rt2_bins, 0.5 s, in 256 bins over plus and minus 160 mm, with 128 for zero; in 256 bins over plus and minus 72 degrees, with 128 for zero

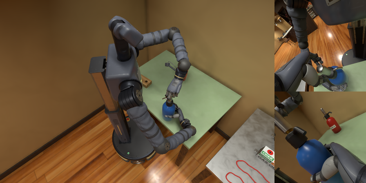R 317 -70 861, -87 47 -17, 46 88 8, 94, tips 15 -5 124, 21 108 123, 4 100 126, -12 98 122, -27 97 106. L 319 -70 1063, 0 1 -100, 63 78 0, 39, tips 15 -20 124, 24 -74 125, 6 -73 125, -10 -41 62, -22 -40 56. Base. Camera 140 -681 1933, -4 61 -79, 99 -5 -9

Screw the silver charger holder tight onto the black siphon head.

0 128 128 128 128 128 128 44 128 128 128 128 128 128 128 128 128 128 128 128 128 128 128 128 129 128 128 128 203 152 128 128 128 128 128 128 129 128 128 128 128 130 127 128 130 128 128 128
